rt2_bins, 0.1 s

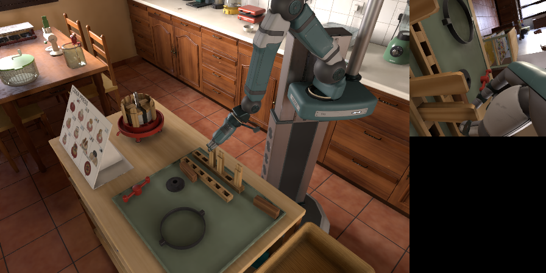R 157 -458 954, -32 -37 -87, 71 -71 4, 12, tips 15 27 124, 15 66 126, 6 44 74. Base. Camera 1023 -540 1715, -78 4 -63, 7 100 -2

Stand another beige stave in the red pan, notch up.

0 128 128 128 128 128 128 243 128 128 128 128 128 128 128 128 128 128 128 128
